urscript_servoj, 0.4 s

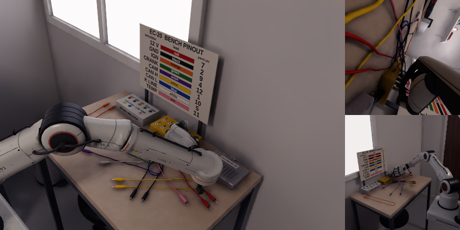R joints 37 54 67 -72 -106 10, 779 -203 74, 90 34 -28, -37 93 -4, 0, tips 24 53 155, 26 78 157, 9 64 89, -15 62 79, -32 60 72. Torso joints 441. Base. Camera 54 -709 778, 64 52 -57, 66 -75 6
servoj([0.6488, 0.9405, 1.1767, -1.2557, -1.8555, 0.1755])
rq_move(255)
set_thumb([0.024, 0.053, 0.155])
set_index([0.026, 0.078, 0.157])
set_middle([0.009, 0.064, 0.089])
set_ring([-0.015, 0.062, 0.079])
set_little([-0.032, 0.060, 0.072])
set_torso([0.441])
set_base([0.000, 0.000, 0.0000])

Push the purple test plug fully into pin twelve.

servoj([0.6522, 0.9496, 1.1718, -1.2556, -1.8584, 0.1738])
set_thumb([0.028, 0.076, 0.142])
set_index([0.031, 0.057, 0.143])
set_little([-0.031, 0.059, 0.071])
set_base([0.000, 0.000, 0.0006])
